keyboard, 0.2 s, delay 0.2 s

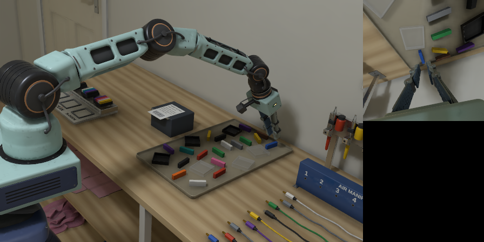R 355 703 1348, 37 89 26, -57 0 82, 22. Base. Camera 1533, 3 45 89, 100 -6 0

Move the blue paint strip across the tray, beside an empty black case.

> f10 s1
